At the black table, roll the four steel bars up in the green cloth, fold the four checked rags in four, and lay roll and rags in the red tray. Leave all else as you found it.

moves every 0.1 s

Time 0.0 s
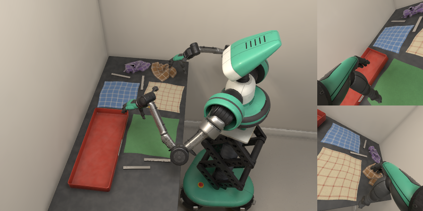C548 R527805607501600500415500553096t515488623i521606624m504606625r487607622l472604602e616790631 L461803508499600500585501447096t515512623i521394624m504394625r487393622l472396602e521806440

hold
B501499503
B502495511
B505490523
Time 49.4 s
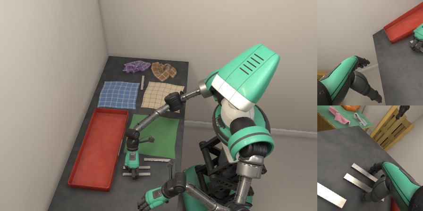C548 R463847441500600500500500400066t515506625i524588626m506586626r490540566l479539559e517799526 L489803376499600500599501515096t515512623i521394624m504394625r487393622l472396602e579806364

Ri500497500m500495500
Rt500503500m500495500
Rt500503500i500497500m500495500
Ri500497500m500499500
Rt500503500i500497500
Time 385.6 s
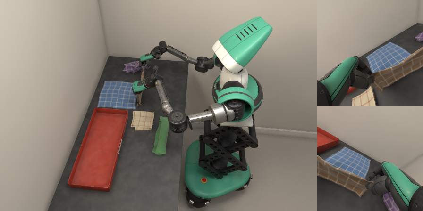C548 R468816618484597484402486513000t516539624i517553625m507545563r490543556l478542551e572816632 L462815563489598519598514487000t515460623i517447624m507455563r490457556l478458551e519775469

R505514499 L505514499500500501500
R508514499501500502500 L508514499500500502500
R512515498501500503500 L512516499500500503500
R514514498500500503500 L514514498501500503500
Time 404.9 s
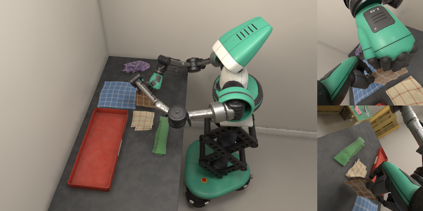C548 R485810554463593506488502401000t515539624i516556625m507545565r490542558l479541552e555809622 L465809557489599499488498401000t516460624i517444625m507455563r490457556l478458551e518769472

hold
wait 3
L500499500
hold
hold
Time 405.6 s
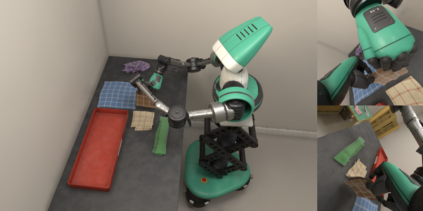C548 R485810555463593506488502401000t515539624i516556625m507545565r490542558l479541552e555809622 L464808557489599499488498401000t516460624i517444625m507455563r490457556l478458551e518769472

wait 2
B500507500
B500519500
B500534500
B500545501
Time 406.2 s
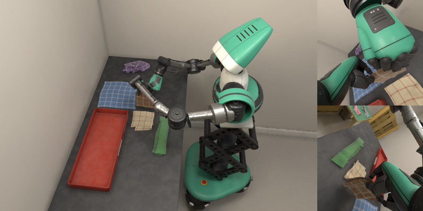C548 R484810550463593505488501401000t515539624i516556625m507545565r490542558l479541552e554809615 L464808552489599499488497401000t516460624i517444625m507455563r490457556l478458551e517769465

B500552501
B500554500
B500551500
B500543500
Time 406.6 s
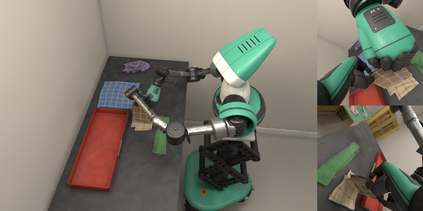C548 R481810527463593506488502401000t515539624i516556625m507545565r490542558l479541552e552809594 L461808529489599500488498401000t516460624i517444625m507455563r490457556l478458551e515769445

B500531501
B500516500
hold
hold
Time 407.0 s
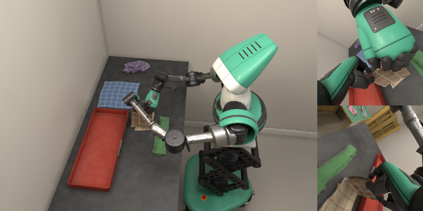C548 R480810518463593507488502401000t515539624i516556625m507545565r490542558l479541552e550809586 L460808521489599500488499401000t516460624i517444625m507455563r490457556l478458551e514769436

hold
hold
hold
hold
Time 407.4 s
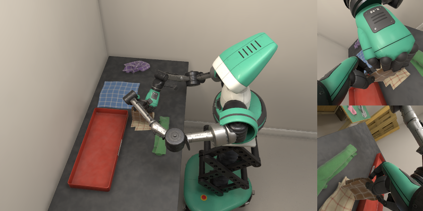C548 R480810519463593506488502401000t515539624i516556625m507545565r490542558l479541552e551809586 L460808522489599499488498401000t516460624i517444625m507455563r490457556l478458551e514769436

hold
hold
hold
hold
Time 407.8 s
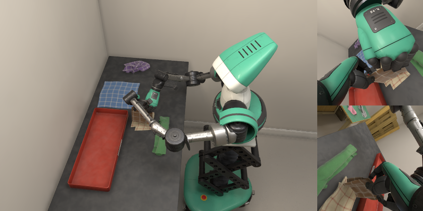C548 R481810519463593506488501401000t515539624i516556625m507545565r490542558l479541552e551809586 L460808522489599499488498401000t516460624i517444625m507455563r490457556l478458551e514769437

hold
hold
hold
R500500496 L500500496
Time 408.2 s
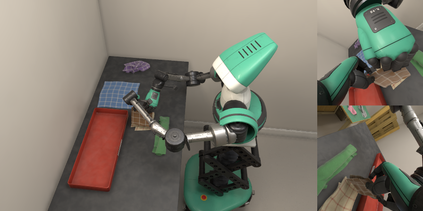C548 R480810519463593506488502401000t515539624i516556625m507545565r490542558l479541552e551809586 L460808522489599499488498401000t516460624i517444625m507455563r490457556l478458551e514769437

R499500490 L499500490
R497501481500500499500 L497501481
R496501474 L496502474500500499500
R496502470500500498500 L495502470
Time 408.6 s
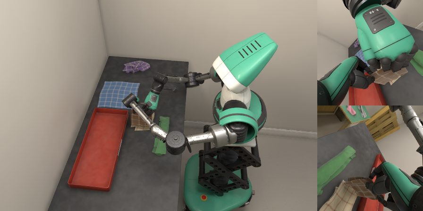C548 R479810513464593506488502401000t515539624i516556625m507545565r490542558l479541552e548808582 L459809516489599499488498401000t516460624i517444625m507455563r490457556l478458551e515770432

R496502469 L495502469
R496502470500500499500 L495503470500500499500
R497504472500500499500e490494486 L496505473
R498508478e492492494 L497509479501501499500
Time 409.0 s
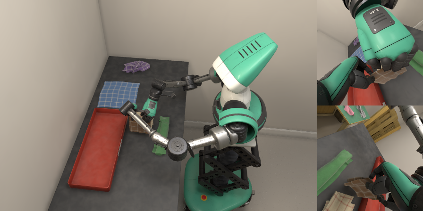C548 R478812501466594506488502401000t515539624i516556625m507545565r490542558l479541552e543806574 L457810504491600500488498401000t516460624i517444625m507455563r490457556l478458551e516772425

R498512486501500500500t501505499i501495499e496495498 L498513486
R499516492502500500500t501506498i501494498m500500499 L499516491502500499500
R500518493502500500500t501504499i501496499 L500518493502500499500
R500518491502500500500 L500518491503500499500
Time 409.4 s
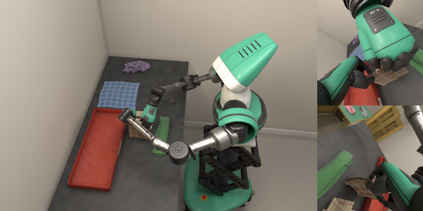C548 R477818496466594509488505401000t515539624i517555625m507545564r490542558l479541552e542806573 L457816499492600502487501401000t516460624i517444625m507455563r490457556l478458551e518775422

R499517489503500500500m500500501 L499517489503500500500e505507491
R498516487503500499500i500496499 L498516487503500500500e505506490
R498515485503500499500 L498516485503500500500
R499515484503500500500t500505498 L498517484504500500500
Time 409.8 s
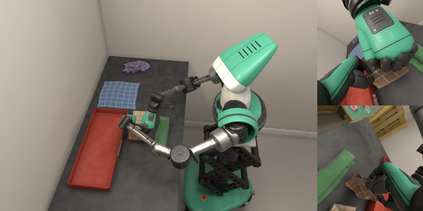C548 R477825492468594513488509401000t515539624i516555625m507545565r490542558l479541552e542806569 L456823495492599506487505401000t516460624i517444625m507455563r490457556l478458551e520778418

R498515485504500501500i501495498 L498515485504500500500
R499516485504500500500 L499516485503500499500
R499515485503500500500 L499515485503500499500
R499515485503500500500 L498515484504500499500
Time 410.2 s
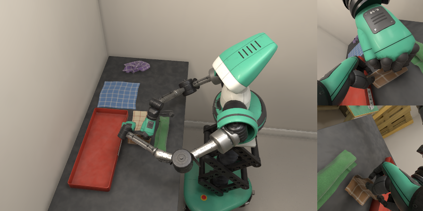C548 R476831486468593517488514402000t515539624i517555625m507545565r490542558l479541552e540806563 L455829489493599511487510401000t516460624i517444625m507455563r490457556l478458551e522782415

R498514485504500500500 L498515484504500500500
R498513484504500499500 L498513485504500500500
R498512484504500500500 L499513484504500500500
R499512484504500500500e495491486 L499512484504500499500
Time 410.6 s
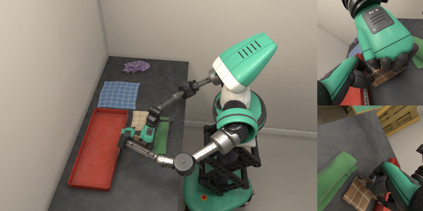C548 R475837480469592523488520403000t515539624i517555625m507545565r490542558l479541552e539805557 L454835483493598517487516402000t516460624i517444625m507455563r490457556l478458551e525786413

R499511484504500500500e492487489 L498512484504500499500
R498511485503500500500t501506499e491484490 L498511485504500499500
R499511485503500499500t501508498i501493498m500500499e492485488 L499512485503500500500
R498509486503500500500t501506498i501495498e493486487 L498509485503500500500
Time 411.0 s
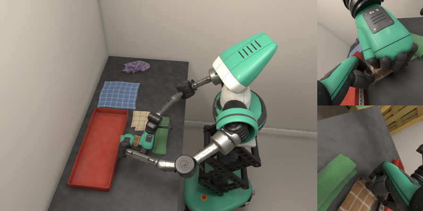C548 R474841474469591528488525404000t515539624i517555625m507545565r490542558l479541552e536799552 L454840477494597522488521403000t516460624i517444625m507455563r490457556l478458551e526788412

R499507485503500500500t501507498i501493498r500500499e495489485 L499508486503500500500
R499506486502500500500t500505499i500495499e496491485 L499506486
R499504487502500500500e497491486 L499505487502500499500
R499503491t501506498r500500501e498491490 L499504490
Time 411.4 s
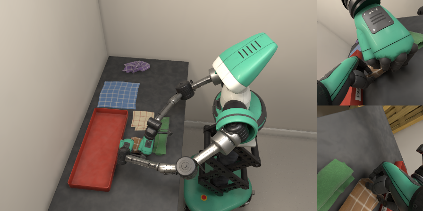C548 R474844468469590531488529405000t515539624i516555625m507545564r490542557l479541552e534795546 L453843471494597526488525404000t516460624i517444625m507455563r490457556l478458551e527789411

R499502494t501507498i501494498m500500501e498493493 L499502494
Re498495497
R500501499
hold
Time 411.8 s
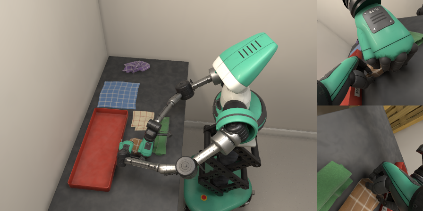C548 R473844466469590532488529405000t515539624i516555625m507545565r490542558l479541552e534793544 L453843470495596526488526404000t516460624i517444625m507455563r490457556l478458551e527789412

hold
hold
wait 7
L500500500501500500500
hold
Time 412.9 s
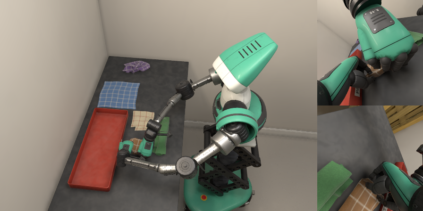C548 R473845466469590531488529405000t515539624i516555625m507545565r490542558l479541552e534793544 L453843469495596527488526404000t516460624i517444625m507455563r490457556l478458551e527789412

Lt501488496i502512496
Rt501505499i501496499m499500502r500500502l501500501 L500499500499500500500t501489496
R500499499499500500500t500499500i500501500m499498504r500500504l501498503e498496502 L500499499498500501500t501490496i501511496
R500499499497500500500t500497500i499503500m500499508r500498506l500498505e497495505 L500499498497500501500t500494498i500508497m500501503r500501502l500501501
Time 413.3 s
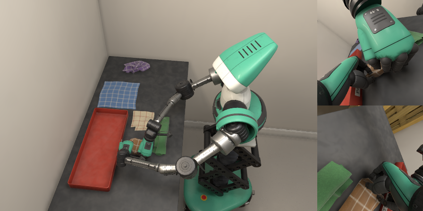C548 R473844466469590531488528405000t515538625i516556625m506543569r490542561l479540555e534793544 L453843469494597525488524404000t516460624i517444625m507455563r490457556l478458551e527789411

R500499498496500500500t500497500l500499504e497496506 L500500498497500501500t499501499i499501499m499500505r500502507l501501503
R500499498496500500500t500494500i499505500r500499503l500500503e498497506 L500500498497500500500t500507500i499496500m499501509r500502506l501502507
R501500498496500500500t500497500i499503500r500500502e498498506 L500500498496500500500m500501508l500501505
R500500499497500501500t500495500i499505500l500500502e498497506 L500499498496500500500t500509501i499492501r500500502
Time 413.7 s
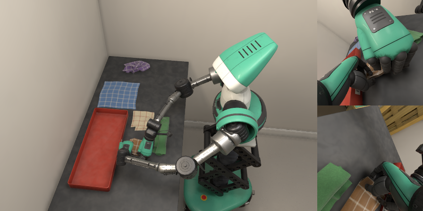C548 R473844465469592526488523403004t515533625i515560625m507544574r490540565l479539559e533791547 L453843468494598521488520403003t515467624i516440625m506457573r490460563l478460557e527788411

R500500498496500501500t501498500i500502500e498498506 L500499498496500501500t500505501i500495501r500500502l500500502
R500499498496500501500t500495500i499505500e498498506 L500499498495500501500t500505500i500495500m500500501r500500502
R500499497494500500500t500498500i500502500e498498508 L500499498495500501500t500502500i500498500r500500502
R500499497493500500500t500495500i500505500 L500499498494500501500t500503500i499496500r500500502l500500501
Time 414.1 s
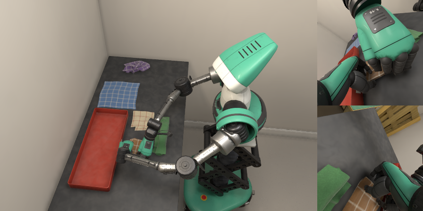C548 R473844464468592521487518402010t515529625i515564625m507544574r490540566l479539560e532790549 L452843467493599515487514402011t515472624i516435626m507457574r490460565l478460559e527787410

R500499497493500501500t500498500i500502500e499500510 L500499496493500501500
R500499496493499501500t500495500i500505500 L500498496492500501500t500504500i500496500l501501501
R499499496493499501500t500498500i500502500e499498508 L499498495493500501500t500502500i500498500
R499499493493500500500t500496500i500504500e499497504 L499498493494500501500t500504500i500497500
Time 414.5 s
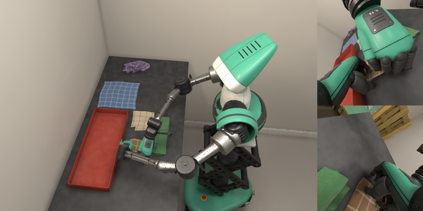C548 R473844462467594511488507401016t515525625i515569625m507544574r490540566l479539560e532791553 L452843465491600504487503401017t515475624i515431626m507457574r490460566l479461560e526785410

R499497491495500501500e498494499 L499497491495500500500t500502500
R500494490496500500500t500496500i499504500e498494496 L499495490496500500500t500503500i500497500
R500491491e498492497 L499491492
R500485496499500500500t501497500i500503500e497491500 L500485496499500500500t500503500i500497500
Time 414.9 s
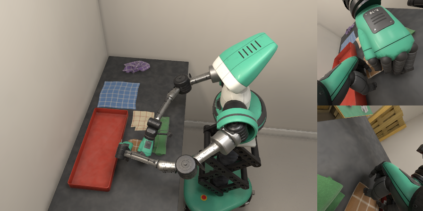C548 R473842458467594506488502401022t515521624i515573625m507544574r490540566l479539560e531788552 L452840461491600500487499401021t515478624i515427626m507457574r490460566l479461560e526783409

R500479501t500498500 L501478501
R500476510499502500500t500497500i500502500 L501476504499499500500t500503500i500498500
R502479518499505499500i500502500 L503479508500497500500
R502484532499508497500 L504483511500495499500e501492495
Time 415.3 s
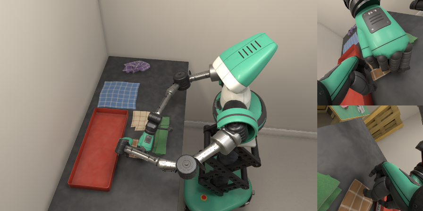C548 R473833463467594507483501401026t515518624i515575625m507544574r490540566l479539560e530785556 L452832463491600499490498401025t515481624i515425626m507457574r490460566l479461560e526780407

R503488541498511496500 L506487514501494498500i500499500e502493495
R503490547498513496500 L507490515501493498500
R503490548498513496500t500499500 L508491515501493498500t501501500
R503491548498513495500 L508490515500493498500
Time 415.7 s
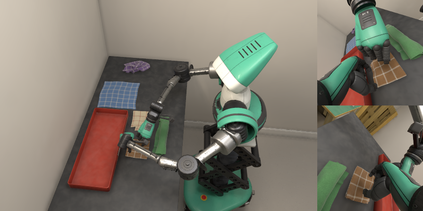C548 R474829481473596509467499406027t515518624i515576625m507544574r490540566l479539560e531784573 L455828469494600499499499400026t515482624i515424626m507457574r490460566l479461560e527778405

R503491548498513495500i500501500e512496540 L508490515500492498500t500501500i500499500
R503492548498513495500e513495538 L507490515501492498500
R502490548498513496500t500499500e515495537 L507491515501493498500t500501500
R502491548498513495500e517496535 L507491515501493498500
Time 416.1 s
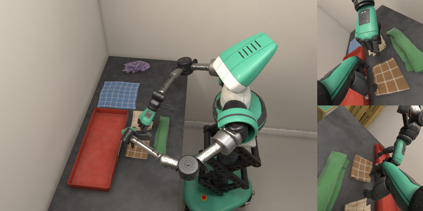C548 R475825500480598509451498413028t515517624i515577625m507544574r490540566l479539560e537783588 L458824475497600500510500400028t515483624i515423626m507457574r490460566l479461560e528777404

R503491548498513495500 L507490515500493499500t500501500
R503491548498513495500 L507490514500492499500
R503492546499512496500 L508491514501493498500
R502492537499510497500 L506493511501494498500
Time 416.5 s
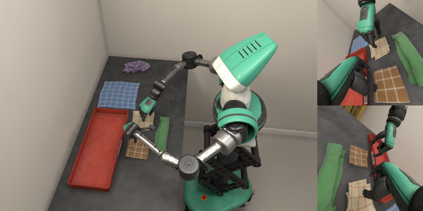C548 R477822519487599509436499423029t515517624i515577625m507544574r490540566l479539560e545781601 L461821481500600500520500402028t515483624i515423626m507457574r490460566l479461560e528776404

R501495525499507497500 L504495508500496499500
R501497512
R500499504 L501499501
hold
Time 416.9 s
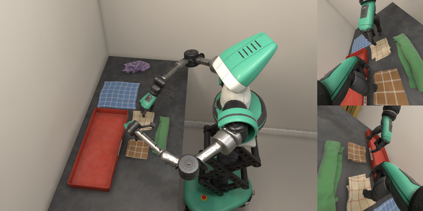C548 R477821524490599509433500426029t515517624i515577625m507544574r490540566l479539560e548781605 L462820482500600500522500403028t515483624i515423626m507457574r490460566l479461560e528775404

hold
L500499500
B500496500
B500485500
B500470500
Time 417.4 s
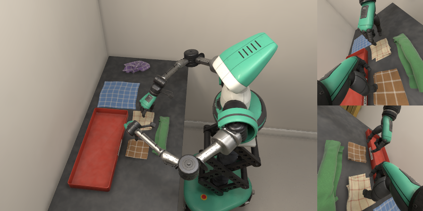C548 R477821525490599510433500426029t515517624i515577625m507544574r490540566l479539560e548781607 L462820483500600500522500403028t515483624i515423626m507457574r490460566l479461560e528775406

L501499505500500500500 B501457500
B501449499
B501446499
B500448499
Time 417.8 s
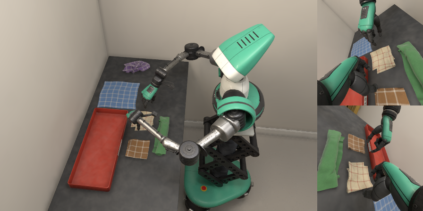C548 R480821545490599509433500426029t515517624i515577625m507544574r490540566l479539560e550781626 L464820504500600500522500402028t515483624i515423626m507457574r490460566l479461560e530775425

B500455500
B500467500
B501482500
hold
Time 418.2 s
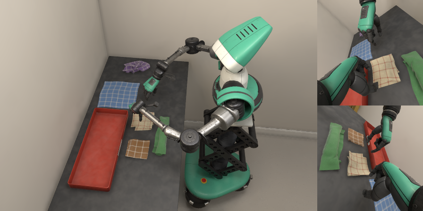C548 R482821560490599509433499426029t515517624i515577625m507544574r490540566l479539560e552781640 L466819518500600500522500402028t515483624i515423626m507457574r490460566l479461560e531775438

hold
hold
hold
hold
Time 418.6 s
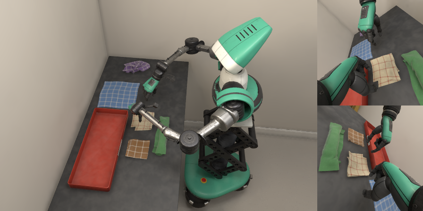C548 R481821558490599509433500426029t515517624i515577625m507544574r490540566l479539560e552781640 L466820517500600500522500402028t515483624i515423626m507457574r490460566l479461560e531775438

hold
hold
hold
R500499503500502500500 L501499501
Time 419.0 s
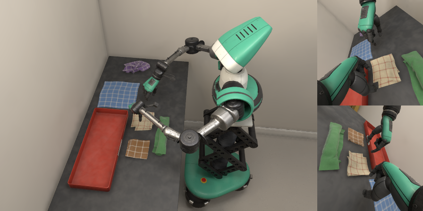C548 R481821559490599509433500426029t515517624i515577625m507544574r490540566l479539560e552781640 L466820517500600500522500402028t515483624i515423626m507457574r490460566l479461560e531775439

R499499509499503500500 L503499504500498499500
R498498518499506500500 L505498508501497499500
R498498526498509499500 L507497511501496498500
R497497535498514499500 L510496514501494497500
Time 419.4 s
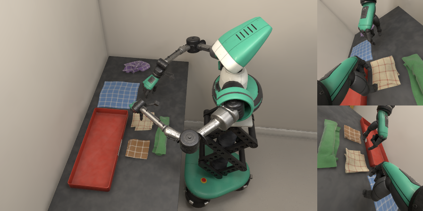C548 R480820565491599509427499431029t515517624i515577625m507544574r490540566l479539560e555780643 L467819520502600501525501403028t515483624i515423626m507457574r490460566l479461560e531775439

R496496541497516499500 L512496518501493497500
R495496545497518498500 L513496520501492497500
R495496547497518498500 L513496520502492496500
R495496548498518498500 L513495520502492496500
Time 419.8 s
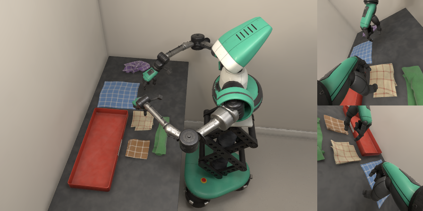C548 R479819582495600506413498450029t515517624i515577625m507544574r490540566l479539560e563779650 L472818527506600503535501406028t515483624i515423626m507457574r490460566l479461560e531775439

R494496549498518499500e519491514 L513496520502492496500
R494495548497519499500 L513495521501492496500
R495495548497519498500 L513496520501492496500
R495496548497519498500 L513496519502492497500
